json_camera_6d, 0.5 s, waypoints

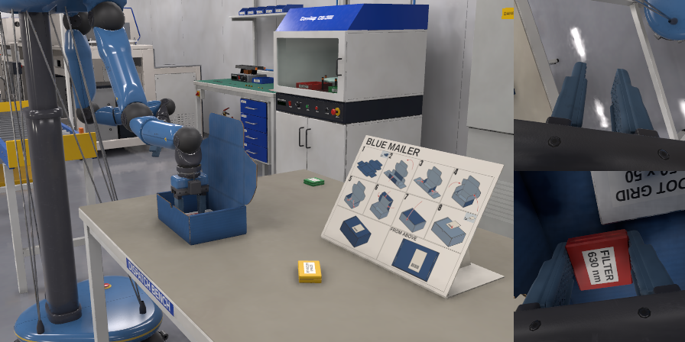R -187 130 1583, 1 97 25, 87 -13 47, 54. L -407 -78 2218, -13 85 -51, 11 52 85, 27. Base. Camera 1342, -1 -97 -24
{"right": {"position": [-0.187, 0.130, 1.583], "rotation": [-0.484, -0.215, 0.848, 0.875, -0.128, 0.467], "gripper": 0.054}, "left": {"position": [-0.407, -0.078, 2.218], "rotation": [-0.985, -0.053, 0.163, 0.113, 0.521, 0.846], "gripper": 0.027}, "base": [0.000, 0.000, 0.000]}

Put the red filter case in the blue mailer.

{"right": {"position": [-0.187, 0.145, 1.587], "rotation": [-0.484, -0.203, 0.851, 0.875, -0.128, 0.467], "gripper": 0.065}, "left": {"position": [-0.408, -0.078, 2.218], "rotation": [-0.985, -0.052, 0.164, 0.113, 0.521, 0.846], "gripper": 0.027}, "base": [0.000, 0.000, 0.000]}
